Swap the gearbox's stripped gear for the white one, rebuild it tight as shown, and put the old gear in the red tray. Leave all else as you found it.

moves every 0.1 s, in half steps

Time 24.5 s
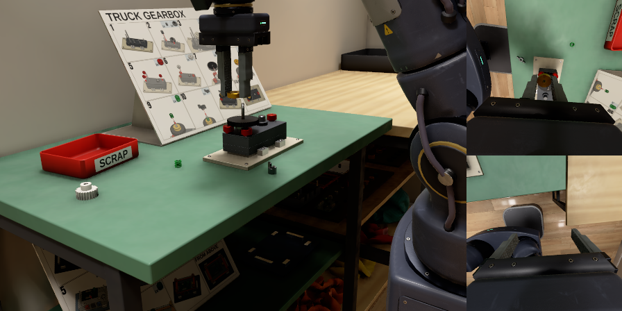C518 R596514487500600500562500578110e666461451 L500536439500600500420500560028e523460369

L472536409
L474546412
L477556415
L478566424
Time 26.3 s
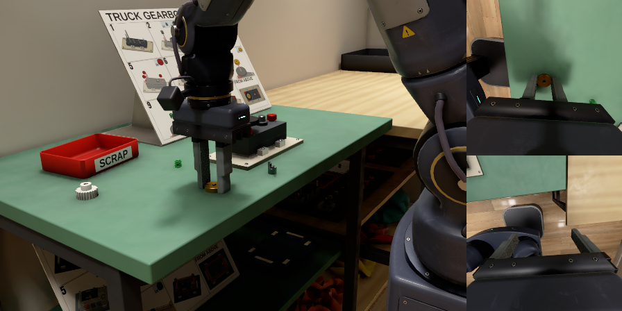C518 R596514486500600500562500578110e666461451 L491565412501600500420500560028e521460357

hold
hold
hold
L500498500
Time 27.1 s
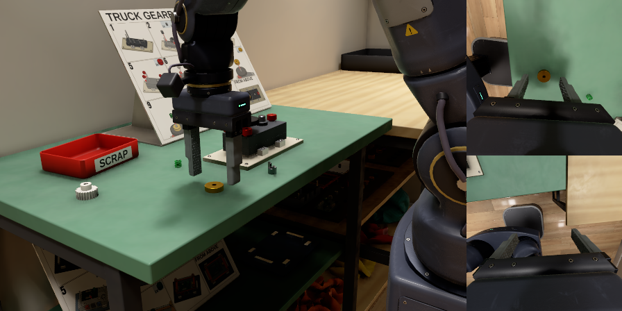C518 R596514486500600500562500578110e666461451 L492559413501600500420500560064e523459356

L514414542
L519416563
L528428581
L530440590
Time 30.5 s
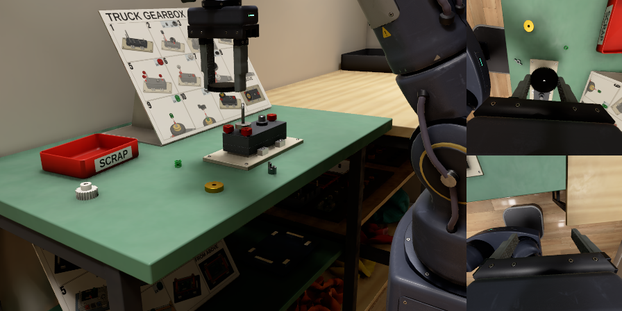C518 R596514487500600500562500578110e666461451 L495535439500600500420500560054e522460368

L461584444
L468590454
L472598459
L480590470
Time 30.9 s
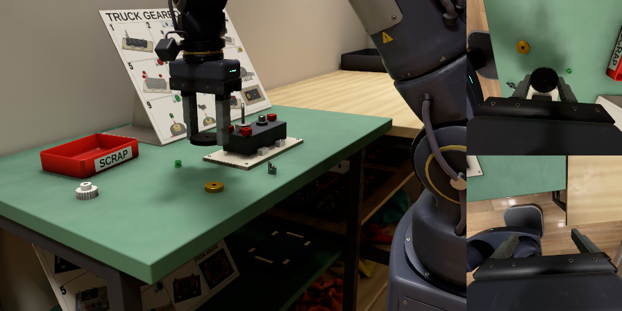C518 R596514487500600500562500578110e666461451 L488555430500600500420500560054e518462366

L488576481
L496554491
L500534497
L502516499
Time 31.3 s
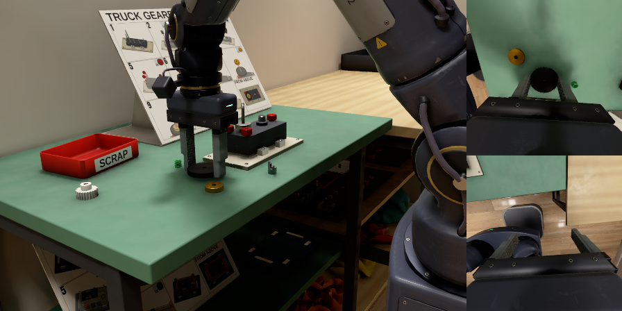C518 R596514487500600500562500578110e666461451 L487565429500600500420500560054e514465368

hold
hold
hold
L499498498500500500510
hold
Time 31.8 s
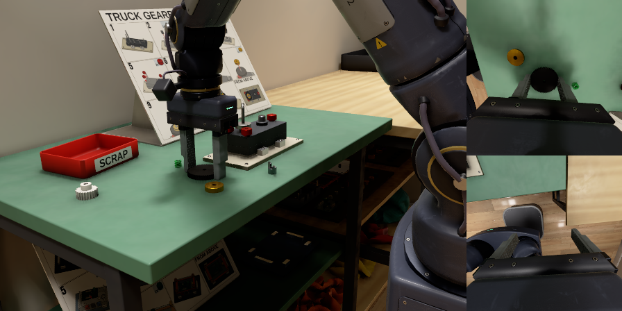C518 R596514487500600500562500578110e666461451 L487565429500600500420500560054e514465368

hold
hold
hold
hold
L502492499
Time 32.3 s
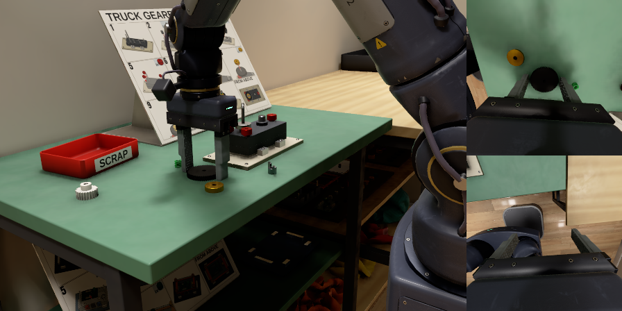C518 R596514487500600500562500578110e666461451 L487565429500600500420500560064e514465368

L502480499
L505458504
L510434510
L518420521
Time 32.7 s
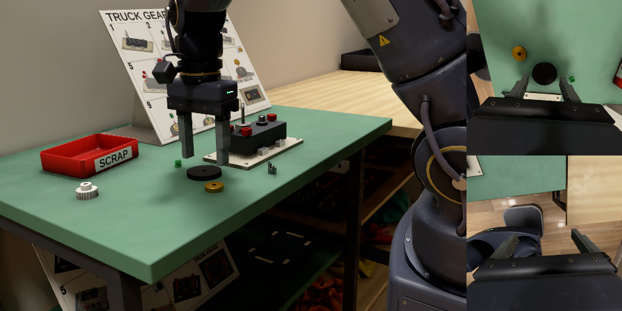C518 R596514486500600500562500578110e666461451 L487557430500600500420500560064e516463366

L529422536
L536430548
L543440555
L548450561
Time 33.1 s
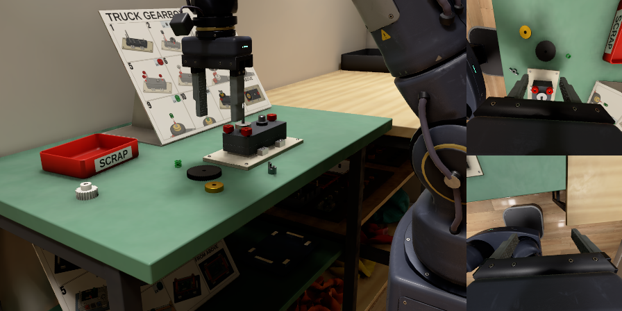C518 R596514487500600500562500578110e666461451 L495542439500600500420500560064e520461369

L549462563
L543480555
L531502539
L518528521
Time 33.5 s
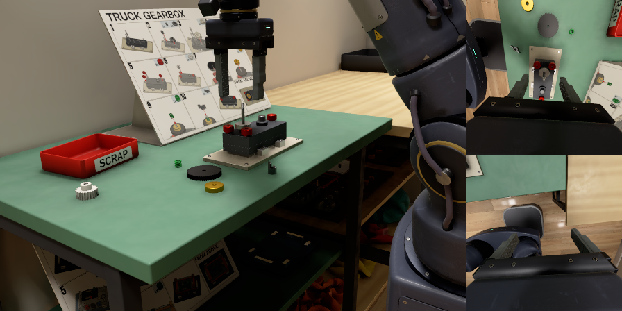C518 R596514487500600500562500578110e666461451 L503538451500600500420500560064e521462376

L508554507
L503564500
L500552497
L500530497
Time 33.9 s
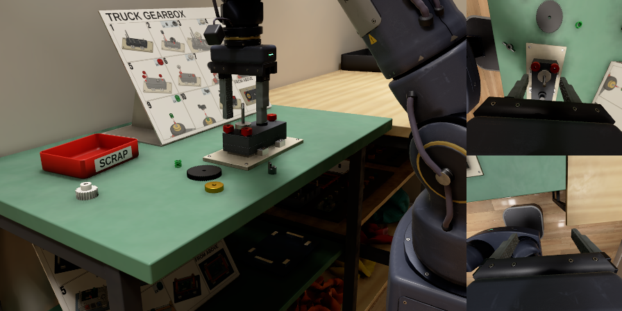C518 R596514487500600500562500578110e666461451 L504550452500600500420500560064e519464380

L500512497
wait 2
L502498499500500500460
L502498499500500500460
L502500499500500500460
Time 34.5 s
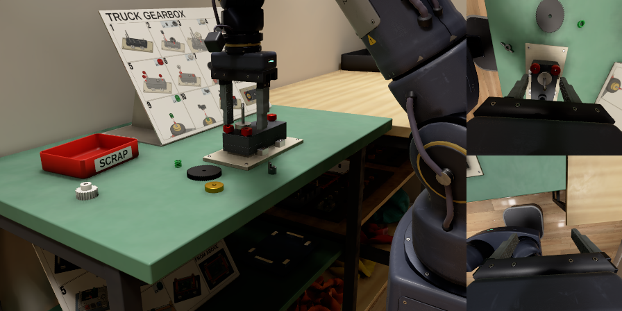C518 R596514487500600500562500578110e666461451 L504551452500600500420500560064e518465380

hold
hold
L499498498500500500466
hold
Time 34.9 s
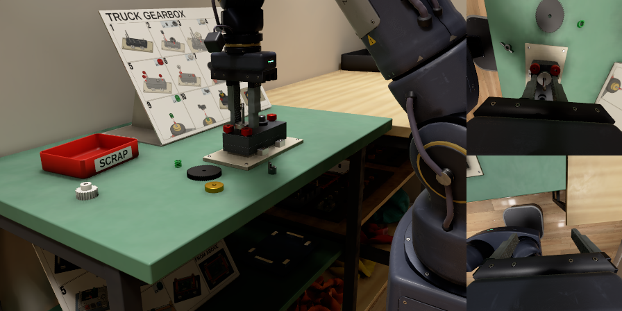C518 R596514487500600500562500578110e666461451 L504551452500600500420500560028e518465380

hold
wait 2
L500490497
L500472497
L502456499
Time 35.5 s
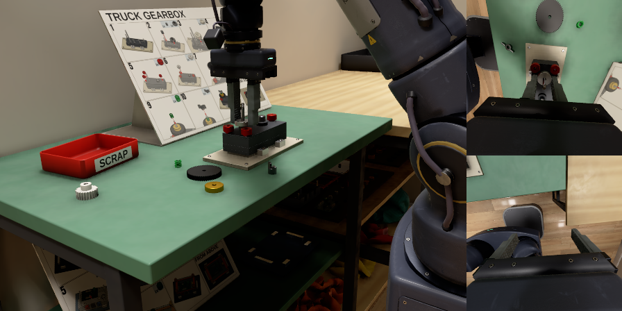C518 R596514487500600500562500578110e666461451 L504549452500600500420500560028e519464380

L502450499
L500450497
L500450497
L492456493
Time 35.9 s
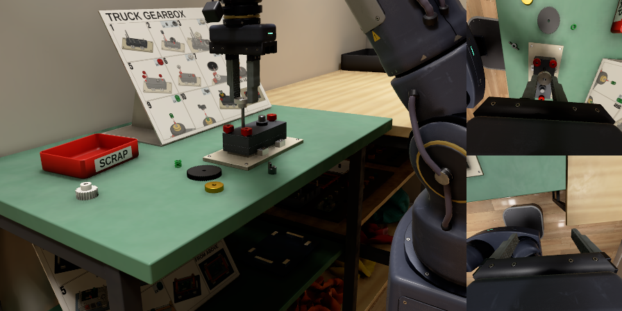C518 R596514487500600500562500578110e666461451 L504539452500600500420500560028e521462378

L478466487
L457484475
L433502463
L419520455
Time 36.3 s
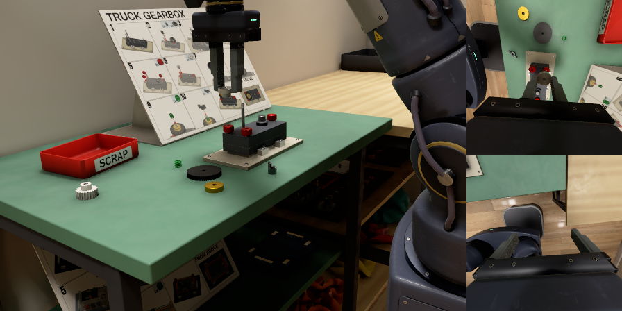C518 R596514487500600500562500578110e666461451 L495535447500600500420501560028e519463374

L417532455
L419544455
L423554457
L431562461
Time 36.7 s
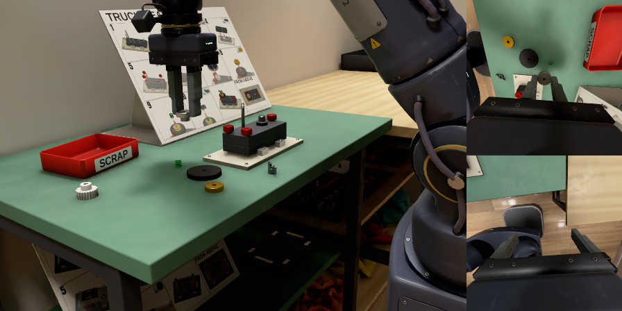C518 R596514487500600500562500578110e666461451 L478544439501600500420501560028e513466372

L442572469
L457574475
L476562485
L490546493
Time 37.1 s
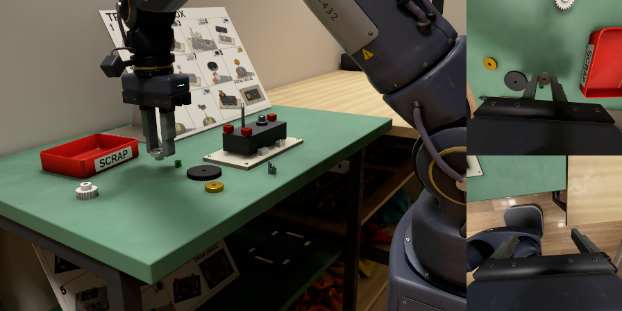C518 R596514487500600500562500578110e666461451 L468559434501600500420501560028e507471373

L498532497
L502516499
L502504499
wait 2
L502500499500500500510
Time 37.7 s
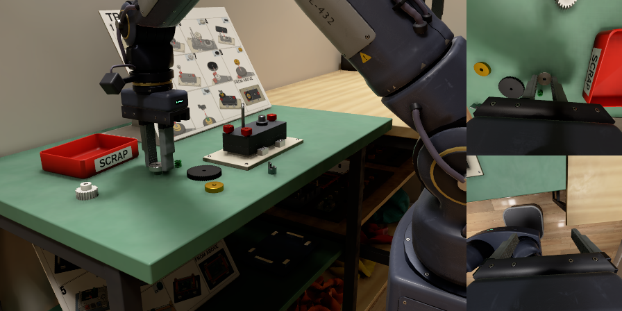C518 R596514486500600500562500578110e666461451 L467563433500600500420500560028e506472374

hold
hold
hold
hold
hold
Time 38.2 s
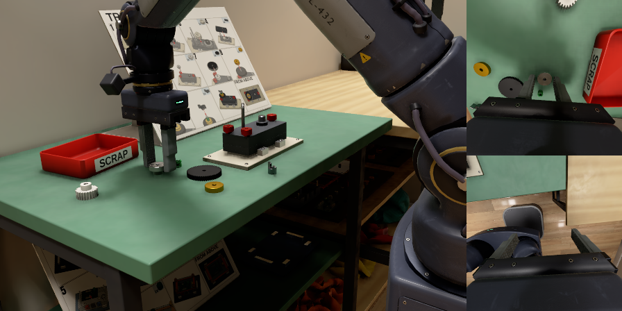C518 R596514487500600500562500578110e666461451 L468564433500600500420501560038e506472374

L502492499
L502480499
L509464506501516502500
L525450517500544500500
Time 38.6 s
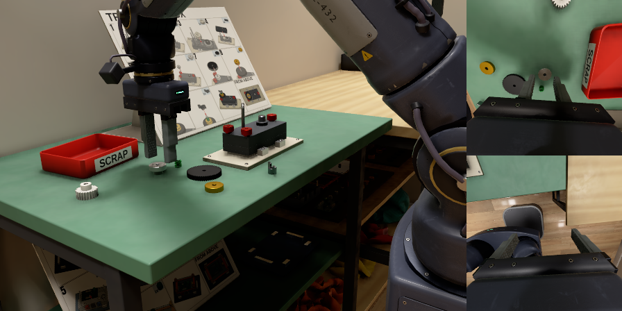C518 R596514486500600500562500578110e666461451 L469558434500600500426500567038e507471373

L544448532500568500500
L562454546500582500500
L575464554500586500500
L582474556500588500500
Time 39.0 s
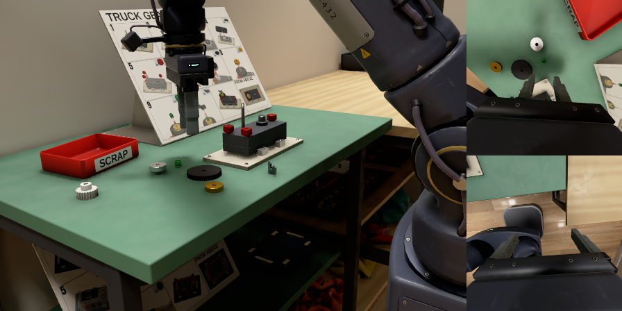C518 R596514487500600500562500578110e666461451 L482549444500600500476500597038e510469374

L583480558500592500500
L584484560500590500500
L581486559500588500500
L584490560500590500500
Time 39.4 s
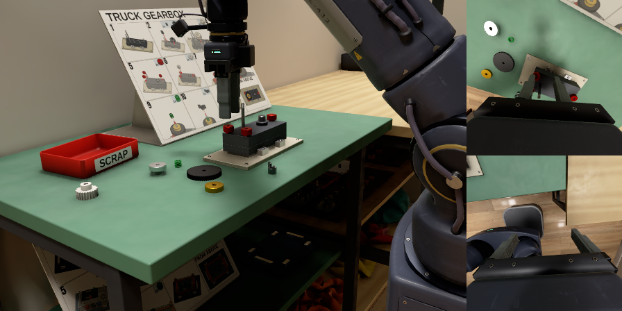C518 R596514487500600500562500578110e666461451 L500546457499600500541501591038e510470380

L583494561502590499500
L580500558502586499500
L569506549500576500500
L551512535500558500500
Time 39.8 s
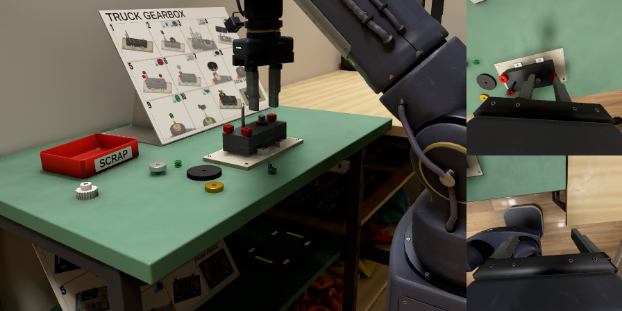C518 R596514487500600500562500578110e666461451 L515547468500600500585501553038e511474390

L531512522500536500500
L513504508502516499500
hold
hold
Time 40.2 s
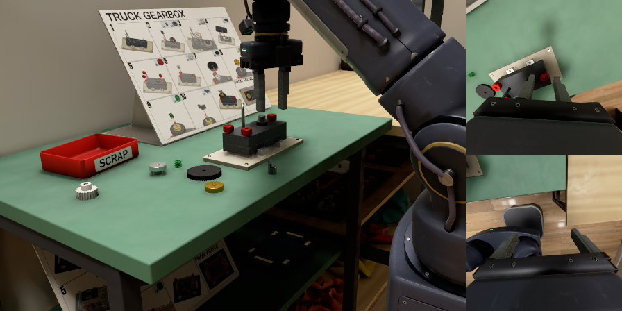C518 R596514487500600500562500578110e666461451 L518548470500600500591500542038e511476394

hold
L502500499500498500486
hold
L500498497500500500500
hold
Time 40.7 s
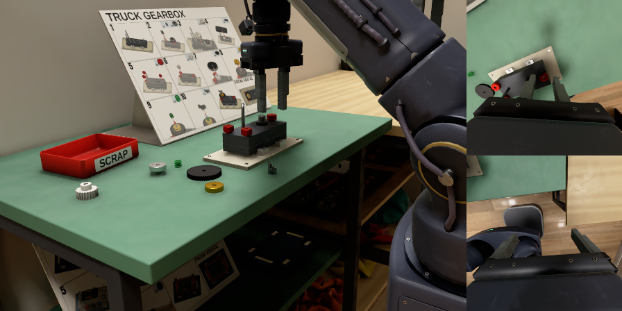C518 R596514487500600500562500578110e666461451 L518548470500600500590500543028e511476394

hold
hold
L500504500
L500514500
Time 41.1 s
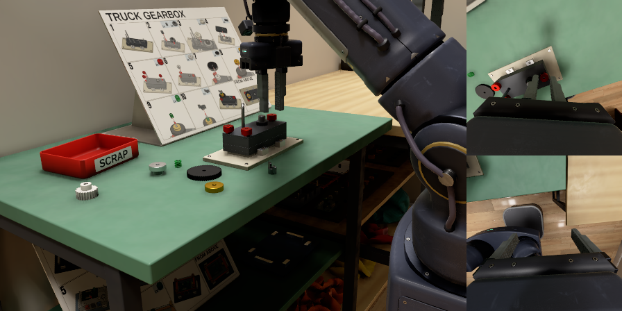C518 R596514487500600500562500578110e666461451 L518549471500600500590500543024e511476394

L500520497
L500518497
L500510497
hold
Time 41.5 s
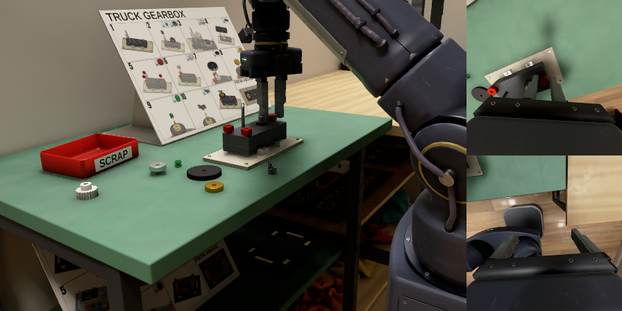C518 R596514487500600500562500578110e666461451 L518552470500600500590500543024e510477394

L500500497
hold
hold
L502498499500500500487
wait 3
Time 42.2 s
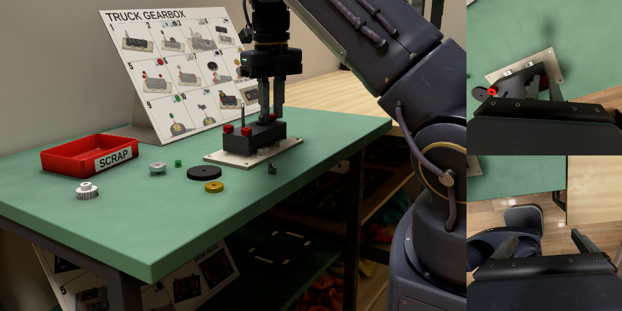C518 R596514487500600500562500578110e666461451 L518552470500600500590500543018e510477394

hold
hold
L500498497500476500500
L500498497500430500500
L500498497500398500500
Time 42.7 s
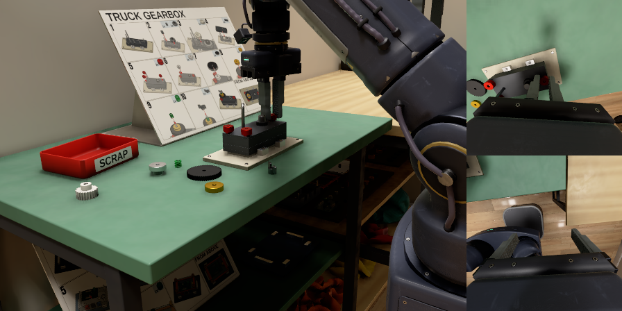C518 R596514487500600500562500578110e666461451 L518552470500600500579500562018e511476394

L500498497500386500500
L502498499500384500500
L502498499500384500500e521486505
L502498499500384500500
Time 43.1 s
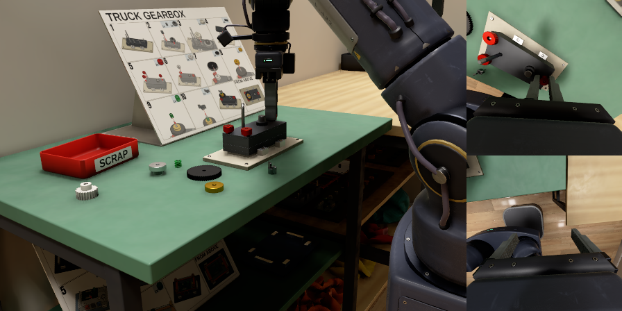C518 R596514487500600500562500578110e666461451 L518552470500600500507500600018e516472395

L502498499500384500500
L502498499500382500500
L502498499498386501500
L502498499498388501500
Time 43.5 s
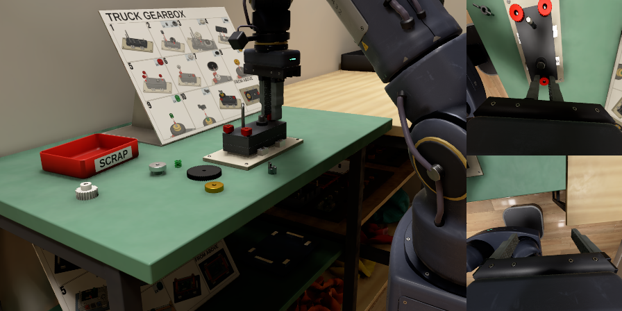C518 R596514487500600500562500578110e666461451 L518552470500600500430500572018e522469396

L502498499500384500500
L500498500500384500500
L500498500500384500500
L500498500501386502500
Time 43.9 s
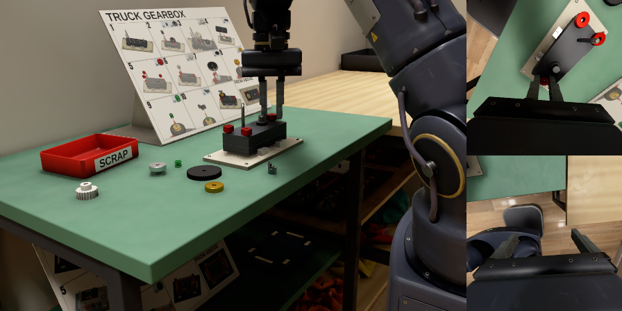C518 R596514487500600500562500578110e666461451 L518552470500600499400500495018e528466398

L500498500501384502500
L500498500501384502500
L500500500501386502500
L500500500501386502500
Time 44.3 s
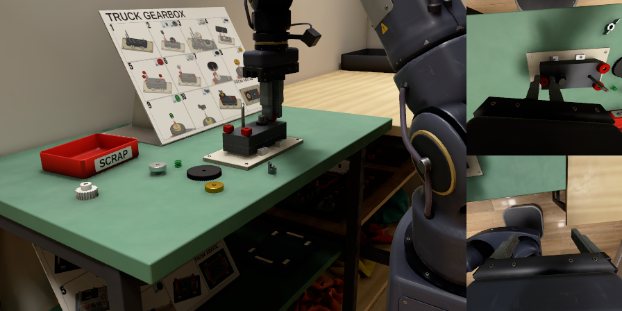C518 R596514487500600500562500578110e666461451 L518552470500600500436500423018e534464400

L500498500501384502500
L499498498501386502500
L499498498500384500500
L499498498500384500500
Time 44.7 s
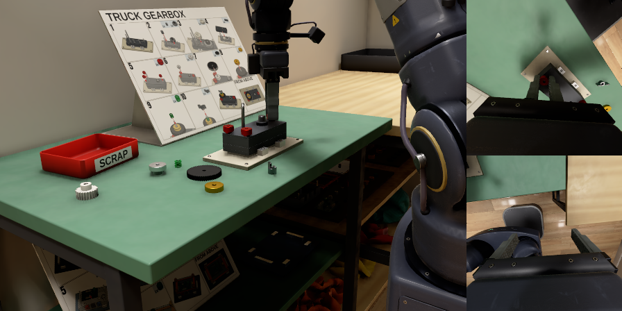C518 R596514487500600500562500578110e666461451 L518552470500600500516500401018e541463402

L499498498501386502500
L499498498500386503500
L499498498498384501500
L499498498500410500500
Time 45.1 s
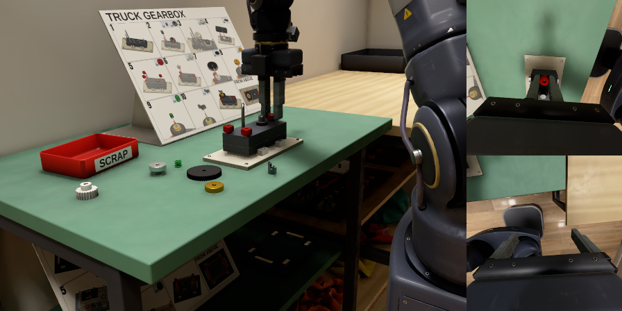C518 R596514487500600500562500578110e666461451 L518552470500600500585500447018e548463405

L500498497501456502500
hold
hold
hold
